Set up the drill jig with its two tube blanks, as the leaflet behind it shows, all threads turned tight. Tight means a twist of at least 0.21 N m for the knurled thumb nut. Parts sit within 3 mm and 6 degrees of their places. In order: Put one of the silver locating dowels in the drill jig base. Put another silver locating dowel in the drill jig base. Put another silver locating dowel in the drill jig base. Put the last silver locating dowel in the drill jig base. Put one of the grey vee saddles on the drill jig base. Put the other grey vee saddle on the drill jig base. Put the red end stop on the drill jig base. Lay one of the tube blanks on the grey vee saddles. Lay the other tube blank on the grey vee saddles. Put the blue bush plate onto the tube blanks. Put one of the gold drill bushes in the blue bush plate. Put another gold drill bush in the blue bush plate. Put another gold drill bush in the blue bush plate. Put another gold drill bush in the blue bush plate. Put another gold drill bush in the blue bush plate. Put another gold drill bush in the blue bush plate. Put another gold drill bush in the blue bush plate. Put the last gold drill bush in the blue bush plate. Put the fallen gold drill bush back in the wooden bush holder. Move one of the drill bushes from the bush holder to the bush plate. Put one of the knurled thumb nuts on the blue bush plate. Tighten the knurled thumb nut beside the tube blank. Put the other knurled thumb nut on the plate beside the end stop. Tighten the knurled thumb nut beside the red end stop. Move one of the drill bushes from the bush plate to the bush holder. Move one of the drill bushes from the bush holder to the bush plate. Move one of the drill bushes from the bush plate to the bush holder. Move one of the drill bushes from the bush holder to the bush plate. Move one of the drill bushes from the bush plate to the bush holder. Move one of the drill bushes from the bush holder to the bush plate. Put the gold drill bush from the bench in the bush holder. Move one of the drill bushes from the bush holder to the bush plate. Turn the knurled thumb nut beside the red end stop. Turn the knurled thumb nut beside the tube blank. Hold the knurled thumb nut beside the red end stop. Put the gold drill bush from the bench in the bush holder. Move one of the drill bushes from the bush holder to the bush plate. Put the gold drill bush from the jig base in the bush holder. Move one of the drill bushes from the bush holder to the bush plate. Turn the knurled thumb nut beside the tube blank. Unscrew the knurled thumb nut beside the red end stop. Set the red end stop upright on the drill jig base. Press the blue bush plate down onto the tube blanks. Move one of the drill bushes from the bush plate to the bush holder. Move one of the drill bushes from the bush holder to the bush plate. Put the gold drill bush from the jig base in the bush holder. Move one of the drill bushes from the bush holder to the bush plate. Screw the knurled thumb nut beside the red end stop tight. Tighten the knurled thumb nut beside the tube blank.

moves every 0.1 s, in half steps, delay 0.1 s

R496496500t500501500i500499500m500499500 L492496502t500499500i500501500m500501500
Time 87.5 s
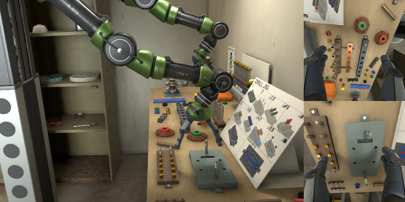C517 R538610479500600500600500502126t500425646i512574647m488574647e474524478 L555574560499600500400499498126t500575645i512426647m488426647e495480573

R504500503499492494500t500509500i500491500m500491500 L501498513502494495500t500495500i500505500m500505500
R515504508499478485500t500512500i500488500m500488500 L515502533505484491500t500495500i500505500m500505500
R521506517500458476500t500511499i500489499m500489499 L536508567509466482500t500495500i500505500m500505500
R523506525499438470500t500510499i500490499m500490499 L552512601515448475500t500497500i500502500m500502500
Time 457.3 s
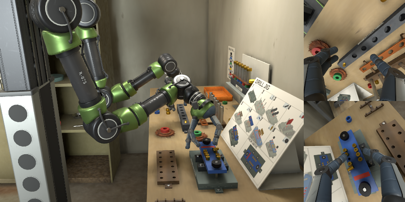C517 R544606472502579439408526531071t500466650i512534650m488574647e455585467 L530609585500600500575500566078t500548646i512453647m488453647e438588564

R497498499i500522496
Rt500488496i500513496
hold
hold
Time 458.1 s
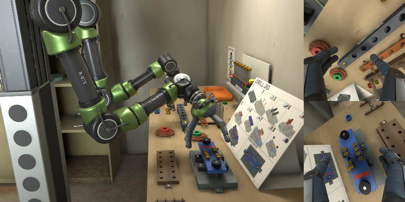C517 R544606473503582443408524531114t500434646i512565647m488566647e455585466 L530609585500600500575500566078t500548646i512453647m488453647e438588564

R535498519568478508500t500512500i500489500m500489500
R534500520569478510500t500512500i500489500m500489500
R529508515563480508500t500511499i500489499m500489500
R521512512554482508500t500512493i500488494m500489496
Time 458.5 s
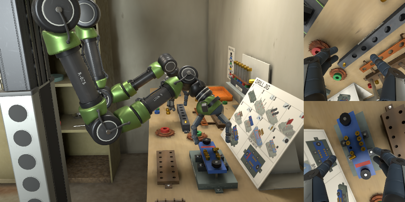C517 R549606476503596472404511527087t500448646i512552647m488553647e457585463 L530609585500600500575500566078t500548646i512453647m488453647e438588564

R512518507540488505500t500512488i500488489m500489492
R506518504527492505500t500513486i500487486m500487486
R501514502t500512490i500489489m500488487
R500508500507498501500t500511495i500489495m500489492
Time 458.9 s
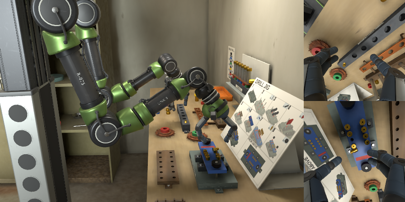C517 R552609478501600497402502521055t500464635i512535636m488537639e458585460 L530608585500600500575500566078t500548646i512453647m488453647e438588564

Rt500509498i500491498m500490497
Ri500495499m500494499
Ri500496500m500495500
Rt500502499i500498499m500499499
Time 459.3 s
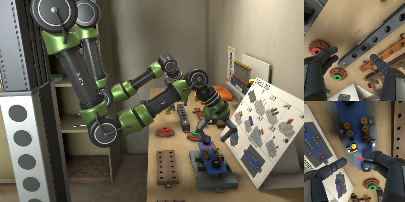C517 R553610479500600500402500520031t500476629i512524631m488524631e457585460 L530608585500600500575500566078t500548646i512453647m488453647e438588564

R497500499t500501500i500500501m500499500
R497508499t500502499i500499499m500498499
R497516499t500499500i500500501m500500501
R497524499t500500501i500499500m500499500
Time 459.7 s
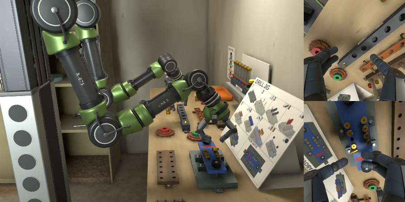C517 R553610479500600500402500520027t500478629i512522630m488522630e457585460 L530608585500600500575500566078t500548646i512453647m488453647e438588564

R497528499
R497530499
R496528497
R496522497
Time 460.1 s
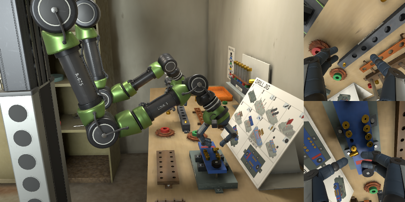C517 R553615478500600500402500520027t500478630i512522631m488522630e456585459 L530608585500600500575500566078t500548646i512453647m488453647e438588564

R499514498
hold
hold
hold
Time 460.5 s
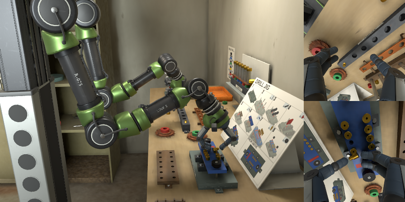C517 R553617478500600500402500520027t500478630i512522631m488522630e455585459 L530608585500600500575500566078t500548646i512453647m488453647e438588564

hold
hold
R497500499
hold
R497502499
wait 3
R498500501
hold
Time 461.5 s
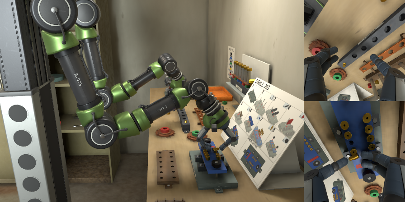C517 R553618478500600500402500520027t500478630i512522631m488522630e455585459 L530608585500600500575500566078t500548646i512453647m488453647e438588564

hold
Rt500505500i500495500m500495500
hold
Rt500506500i500495500m500495500
Rt500506500i500495500m500495500
Rt500500499i500500499m500495500
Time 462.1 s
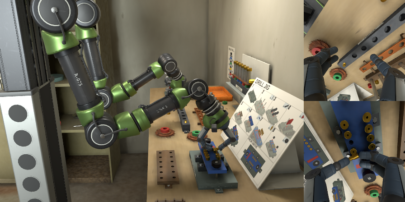C517 R553618478500600500402500520018t500482630i512518631m488517630e455585459 L530608585500600500575500566078t500548646i512453647m488453647e438588564

R497500499t500499499i500500499m500495500
Rm500495500
Rm500495500
R499500498m500495500
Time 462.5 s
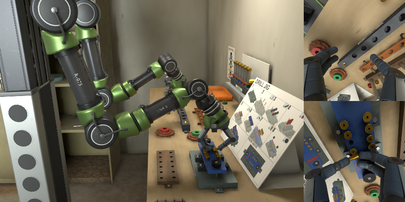C517 R553618478500600500402500520016t500482630i512518631m488512630e455585459 L530608585500600500575500566078t500548646i512453647m488453647e438588564

Rm500495500
R499502498m500500499
Rt500503498i500498499m500500499
R497500499t500504498i500497499m500500499
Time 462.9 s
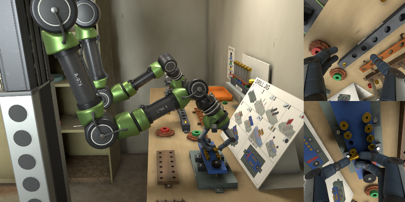C517 R553618478500600500402500520013t500482630i512518630m488506630e455585459 L530608585500600500575500566078t500548646i512453647m488453647e438588564

hold
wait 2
R497500499
Ri500497499m500499500
hold
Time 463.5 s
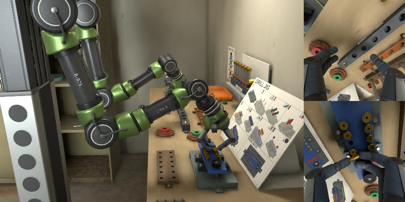C517 R553618478500600500402500520011t500484629i512518630m488506629e455585459 L530608585500600500575500566078t500548646i512453647m488453647e438588564

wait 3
R497492499
R498484501
R500478500
R500474500
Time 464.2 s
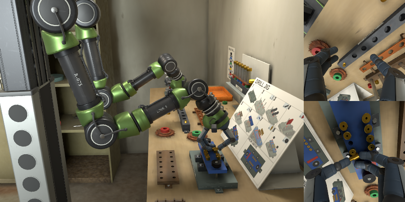C517 R552618478500600500402500520011t500484628i512518630m488506629e455585459 L530609585500600500575500566078t500548646i512453647m488453647e438588564

hold
R497488499
hold
hold
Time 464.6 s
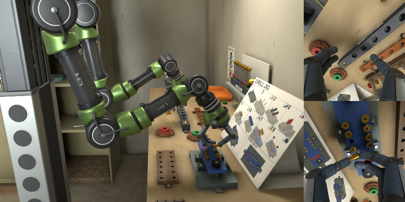C517 R553615478500600500402500520011t500484628i512518630m488506629e456585459 L530608585500600500575500566078t500548646i512453647m488453647e438588564

hold
hold
hold
R495482498
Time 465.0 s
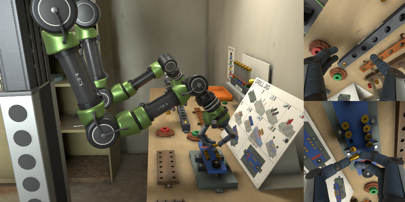C517 R553614478500600500402500520011t500484628i512518630m488506629e456585459 L530608585500600500575500566078t500548646i512453647m488453647e438588564

R489466494500502500500
R462460480500504500500
R430466464500508500500
R399480450501512502500
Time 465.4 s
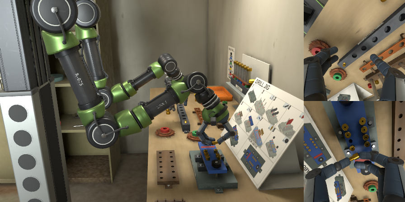C517 R551611478501600500402501521011t500484628i512518630m488506629e456585459 L530609585500600500575500566078t500548646i512453647m488453647e438588564

R381494441501514502500
R373506436501516502500
R370518435500516500500
R370528435498516501500
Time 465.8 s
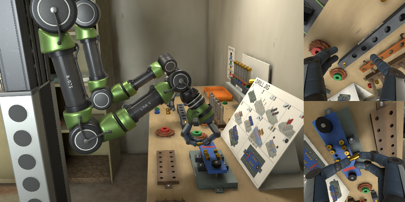C517 R535609470500600501404500527011t500484628i512518630m488506629e441588455 L530608585500600500575500566078t500548646i512453647m488453647e438588564

R374538438498516501500
R379546440498514501500
R390556446500514500500
R411562456500512500500t500502500i500496498
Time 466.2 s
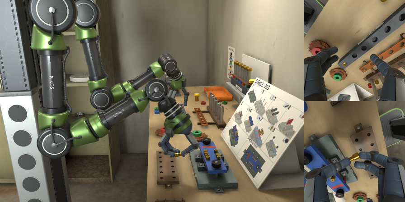C517 R516614460500600500406500535011t500484628i512518630m488506629e419587450 L530608585500600500575500566078t500548646i512453647m488453647e438588564

R432566468500510500500
R458560480498508501500
R475550490
R489532494
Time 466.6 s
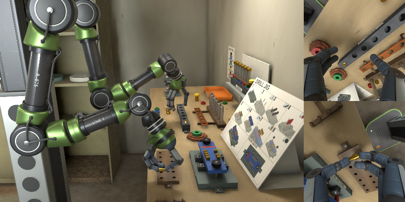C517 R504624454500600500409500541011t500484629i512517630m488506629e404583448 L530608585500600500575500566078t500548646i512453647m488453647e439588564

R495518498500502500500
hold
hold
hold
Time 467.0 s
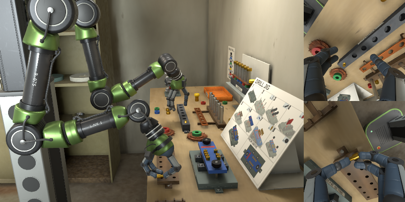C517 R503628454500600500409500542011t500484629i512517630m488506629e402583448 L530609585500600500575500566078t500548646i512453647m488453647e439588564

hold
R498502501
R498506501
R498510501
R498510501
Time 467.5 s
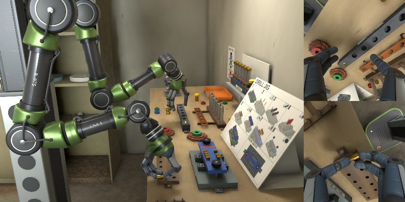C517 R503629454500600500409500542011t500484629i512517630m488506629e402583448 L530608585500600500575500566078t500548646i512453647m488453647e439588564

R498508501
hold
hold
hold
